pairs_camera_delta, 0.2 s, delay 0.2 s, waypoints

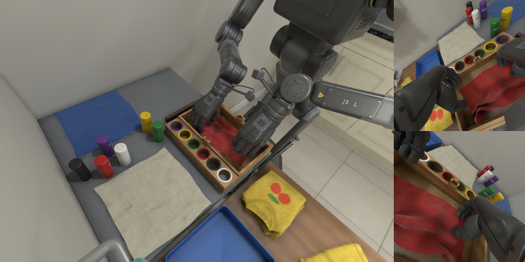R 35 -19 764, -7 61 79, -76 48 -44, 28, tips 15 25 124, 21 68 125, 4 67 125, -13 69 122, -28 71 109. L 150 31 640, -3 45 89, 76 -57 32, 46, tips 15 -16 124, 21 -77 126, 4 -77 126, -12 -78 122, -28 -79 109. Base. Camera 608, 8 -62 -78

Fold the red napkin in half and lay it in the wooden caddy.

R: position x=+0 y=+0 z=+0 rotation rx=+0.6 ry=+0.5 rz=-0.4 grip=+4 thumb thumb_x=+0 thumb_y=+1 thumb_z=+0 index index_x=+1 index_y=+5 index_z=+1 middle middle_x=+0 middle_y=+4 middle_z=+1 ring ring_x=+0 ring_y=+0 ring_z=+0 little little_x=+0 little_y=+0 little_z=+0 | L: position x=-1 y=+1 z=+0 rotation rx=-0.3 ry=+0.2 rz=-0.2 grip=-1 thumb thumb_x=+0 thumb_y=+0 thumb_z=+0 index index_x=+0 index_y=+0 index_z=+0 middle middle_x=+0 middle_y=+0 middle_z=+0 ring ring_x=+0 ring_y=+0 ring_z=+0 little little_x=+0 little_y=+0 little_z=+0 | base forward=+0 left=+0 turn_left=+0.0
